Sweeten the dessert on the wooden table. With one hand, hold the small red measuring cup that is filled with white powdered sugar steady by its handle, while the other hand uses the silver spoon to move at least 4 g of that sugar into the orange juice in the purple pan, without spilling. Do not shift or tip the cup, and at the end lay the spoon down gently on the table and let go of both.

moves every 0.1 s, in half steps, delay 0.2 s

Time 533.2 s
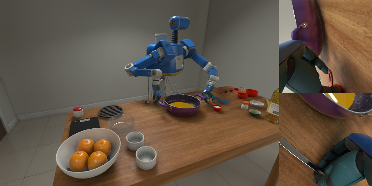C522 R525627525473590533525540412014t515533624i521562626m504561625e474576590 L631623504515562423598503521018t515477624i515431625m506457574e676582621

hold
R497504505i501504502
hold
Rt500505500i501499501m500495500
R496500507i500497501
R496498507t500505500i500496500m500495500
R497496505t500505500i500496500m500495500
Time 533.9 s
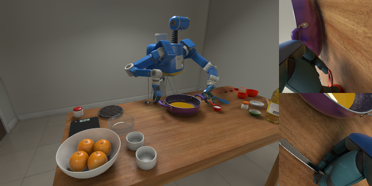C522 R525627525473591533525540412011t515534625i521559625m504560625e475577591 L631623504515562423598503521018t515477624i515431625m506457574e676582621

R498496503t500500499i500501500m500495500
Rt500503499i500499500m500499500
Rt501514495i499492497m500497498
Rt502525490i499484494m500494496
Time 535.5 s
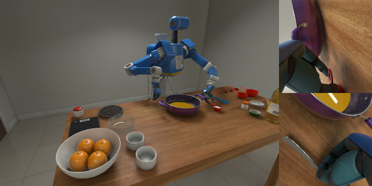C522 R525620526473590533525540412000t515542623i520553625m505553625e474574590 L631623504515562423598503521009t515471624i515437626m506457574e676582621

R501490503 Lt501496499i501506498m500500497
Lt501495499
Lt500495499m500500497
R502490501 Lm500500497
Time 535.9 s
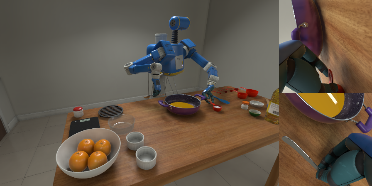C522 R525615526473590534525540412000t515542623i520553625m505553625e473573589 L631623504515562423598503521008t515471624i516440625m506457572e676582621

R520458493503502490500 Lm500500497
R542422483506502481500 Lm500500497
R561404475510502474500e510494418
R569404472512502470500e507466412
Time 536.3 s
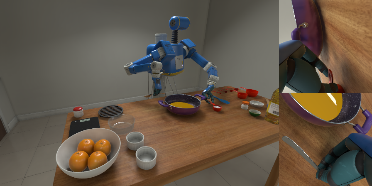C522 R527610525477591535526540412000t515542623i520553625m505553625e473573587 L631623504515562423598503521008t515471624i516440625m506456569e676582621

R574408471513504468500e508462413
R576412472514504467500e515468417
R580416469515502465500e513460425
R581422468515502465500e517458429
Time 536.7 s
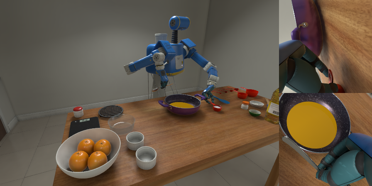C522 R542592519496590542532542415000t515542623i520553625m505553625e475568570 L631623504515562423598503521008t515471624i516440625m506456567e676582621

R586428466515502465500
R589432465516504463500
R592440463516504463500
R595448462516502463500e542502439
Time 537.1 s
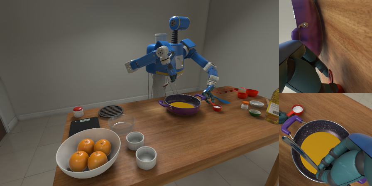C522 R559578513517584552541542419000t515542623i520553625m505553625e479561555 L631623504515562423598503521008t515471624i516440625m506456567e676582621

R600460462516502463500e548506440
R602470462519502463500
R606484459519504463500
R608496460518504464500
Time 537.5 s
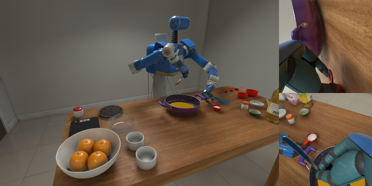C522 R578568505537570561550540423000t515542623i520553625m505553625e487560542 L631623504515562423598503521008t515471624i516440625m506456567e676582621

R608510460520504465500
R609522458519502467500
R608536460518504469500
R604546463518504473500
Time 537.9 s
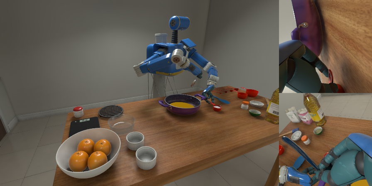C522 R600567496552551569558538428000t515542623i520553625m505553625e498562532 L631623504515562423598503521008t515471624i516440625m506456567e676582621

R600556465517504475500
R598562466516504477500
R596572469515506478500
R591576474513506482500
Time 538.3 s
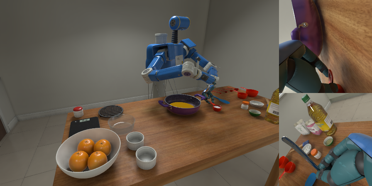C522 R620575488561532573564535431000t515542623i520553625m505553625e514574525 L631623504515562423598503521008t515471624i516440625m506456567e676582621

R579580478511504485500
R565576482510504487500
R542552492
hold
